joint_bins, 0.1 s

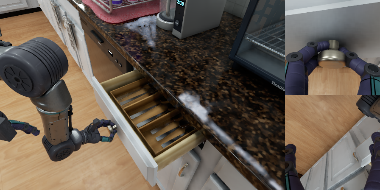R joints 146 -7 56 89 -26 -68 -28, 272 49 252, 0 0 -100, 0 100 0, 83, tips 0 -50 96, 8 49 97, -8 49 97. L joints 103 -1 8 114 55 76 78, 335 275 31, 53 72 -45, 70 -67 -26, 9, tips 0 12 95, 8 -9 95, -8 -7 96. Torso joints 289. Camera 500 -42 527, -15 69 -71, 98 22 0

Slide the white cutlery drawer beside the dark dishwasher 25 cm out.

128 128 128 128 128 128 128 255 128 128 128 128 128 128 128 128 128 126 123 135 134 134 136 134 0 128 128 128 128 128 128 128 128 128 128
